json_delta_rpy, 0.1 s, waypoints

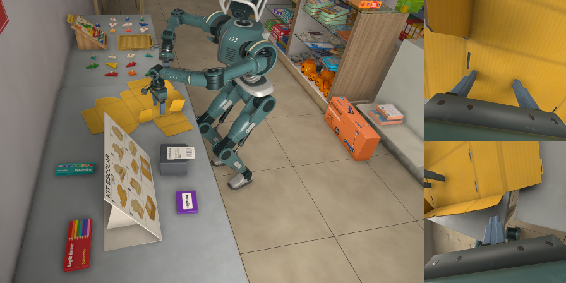R 396 -193 61, 24 35 -91, 11 -94 -33, 0. L 536 58 15, 1 0 -100, 7 -100 0, 80. Base. Camera 987 1356 972, -40 -65 -65, -88 47 7

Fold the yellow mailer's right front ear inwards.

{"right": {"position": {"x": 14.4, "y": 10.9, "z": -23.8}, "rotation": {"roll": 0.3, "pitch": -3.7, "yaw": -1.1}, "grip": 0.01}, "left": {"position": {"x": 0.0, "y": -0.2, "z": -19.9}, "rotation": {"roll": -0.2, "pitch": 0.7, "yaw": 0.0}}, "base": {"forward": 0.2, "left": -0.3, "turn_left": 0.0}}
